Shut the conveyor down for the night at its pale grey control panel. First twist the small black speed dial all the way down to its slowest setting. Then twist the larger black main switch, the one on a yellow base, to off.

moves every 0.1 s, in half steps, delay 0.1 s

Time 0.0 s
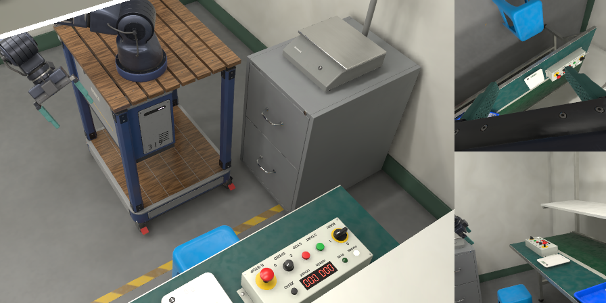C548 R393761520555578471579461546110e290738637

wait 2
R502498500
hold
R504494501502502498500
R506494503504504499500e504482503
R508490503504504499500e506472503
R510490504504504499500e508468503
R510486502504506499500e508466503
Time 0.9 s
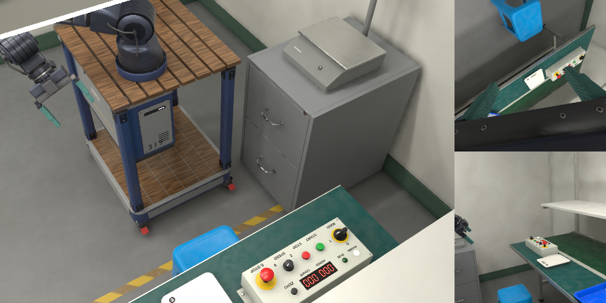C548 R395759520556578472580459544110e290734637

R512486504507506497500e510464502
R513482504509508497500e512458504
R515482505509508495500e514454502
R520480503509510495500e516448503
R520480503509510495500e520444503
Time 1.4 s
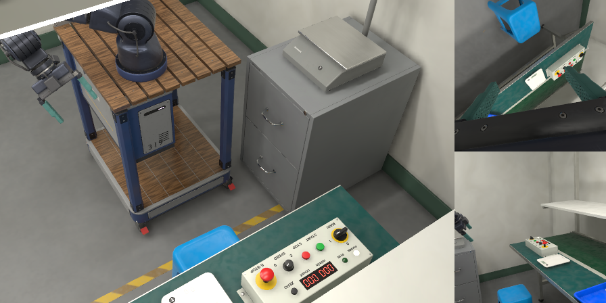C548 R397756521556579473581455538110e292727638

R522478504511512496500e522440504
R523476506511512496500e524438504
R526474504513514496500e528434505
R528474505513514496500e530432505
R528474503513516496500e534428504
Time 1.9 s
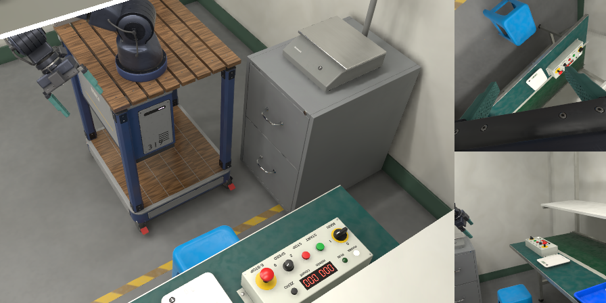C548 R403751522556579475583449525110e299710639

R530474503515516494500e538426504
R532474501515518494500e542424505
R534474502515520494500e546422505
R536474500515522494500e550422506
R537474498515522494500e554420505
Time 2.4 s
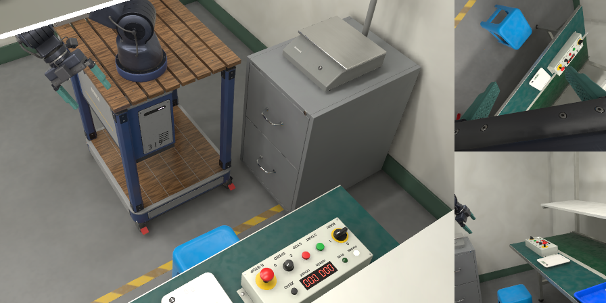C548 R409745522556580476583445509110e306697640

R539474498515522494500e558420503
R539476496515524494500e562420504
R541476497515526494500e566420505
R542478493515528494500e570422503
R542478493515528494500e574422504
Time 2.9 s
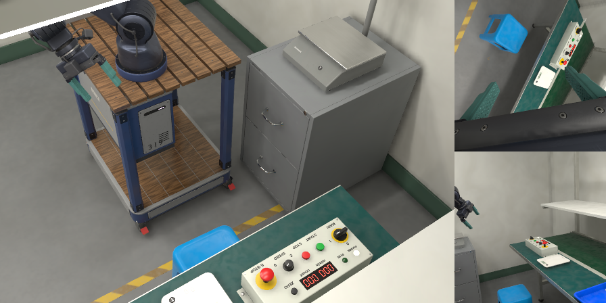C548 R418740522555580476580441487110e319678641

R542480491515528494500e579424503
R544482489515530494500e583426503
R545484487515532494500e587428502
R543486485515532494500e589432502
R543488485513532494500e591434503
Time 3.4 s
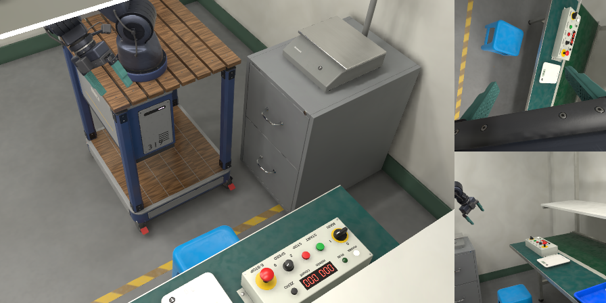C548 R428736519552581473571441462110e337661642

R543490483513532494500e593438501
R543492483511534494500e597442502
R540492480511534496500e599446500
R540494480511534496500e601450500
R538496478509534495500e602454498
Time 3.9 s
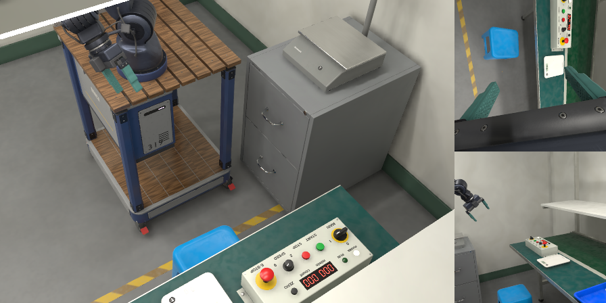C548 R437733516548582468556443439110e359647643

R538500476509534493500e602458498
R536502476507534495500e602462498
R534502475507534495500e604466497
R530504477505534495500e602470498
R529504474505534495500e602474498
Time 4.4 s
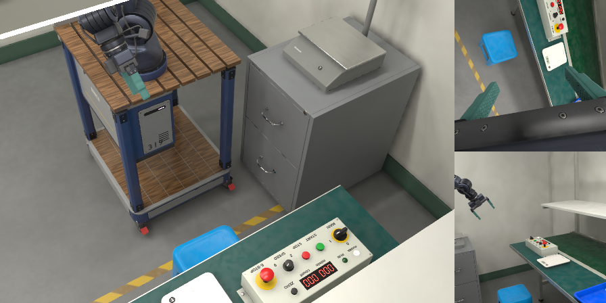C548 R446733510542582462535447423110e382638642

R527506474503534494500e598480496
R527506474503532494500e598482496
R524508476503532496500
R524508476503530496500
R522508475501530496500
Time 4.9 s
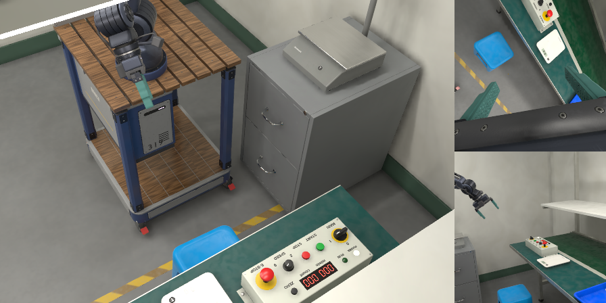C548 R452735505535582455512448415110e405633642

R518508475499528496500
R516510476499528496500
R514510478499526496500
R513510480499524496500
R511508480498522498500
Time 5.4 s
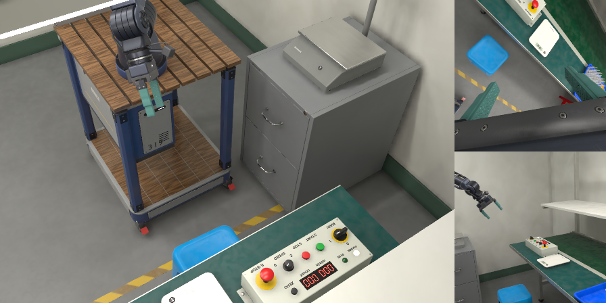C548 R456737499527581448491448415110e424632640

R511508480498522498500
R507508481496522497500
R507508483496520497500
R506508487496518497500
R506508487498516498500e549508496
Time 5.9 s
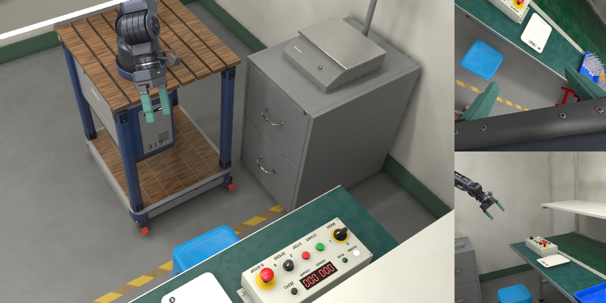C548 R458739495519580442475447419110e439634639

R504506488498514498500e545508497
R504506488498512498500e541508497
R502504490496510497500e533506497
R503504492498508498500e529506499
R503502494498506500500e522504500
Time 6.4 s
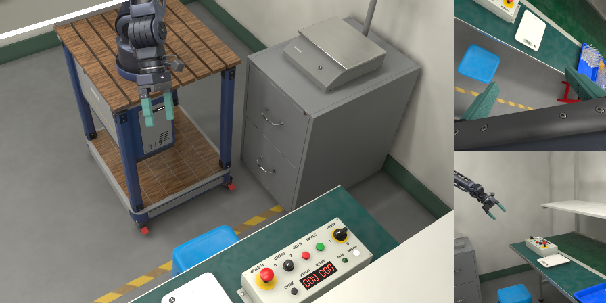C548 R459740492514578439465446423110e449635638

R503502496498506500500
hold
R500500498
hold
hold
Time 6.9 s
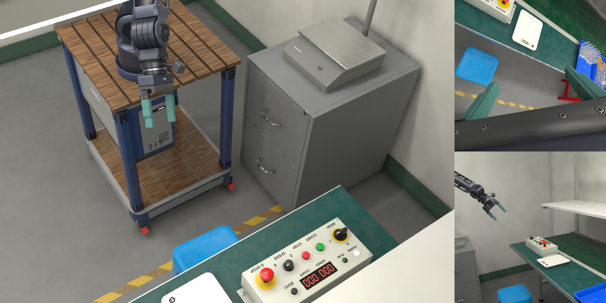C548 R460741491512577438462446425110e452636638

hold
R509500493501506496500
R521502485502512490500
R544506469506524479500
R562512455507538467493
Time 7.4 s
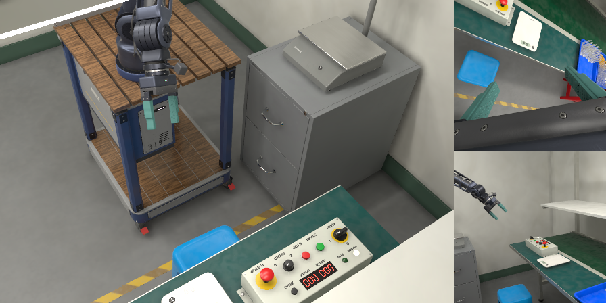C548 R462741490512577438457448426110e454637637

R589522438510556449500e618548446
R603534430515570436487e630560436
R607542426518576424500e625568429
R601546429521578422480
R598550433523578421500
